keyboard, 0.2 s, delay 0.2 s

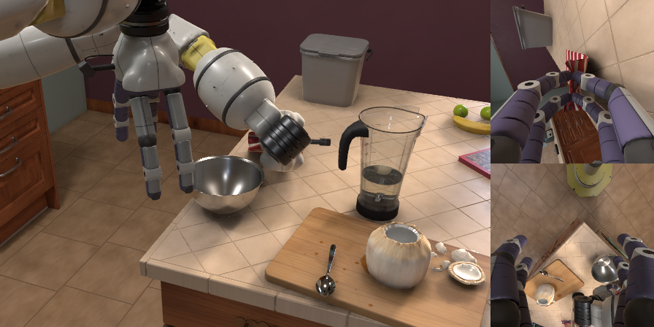R -164 525 988, 0 100 0, -40 0 92, 202, tips 29 -117 235, 29 116 235, -29 116 235, -29 -116 235. L 113 723 1451, 4 45 89, -2 89 -45, 0, tips 29 11 235, 29 -13 236, -29 -12 235, -29 11 235. Camera 816, 1 48 88, 100 -2 0

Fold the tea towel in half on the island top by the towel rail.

L> d3 r8 s11 k8 z59 thumb 0 6 -1 index 0 -8 -1 middle 0 -7 -1 ring 0 7 -1
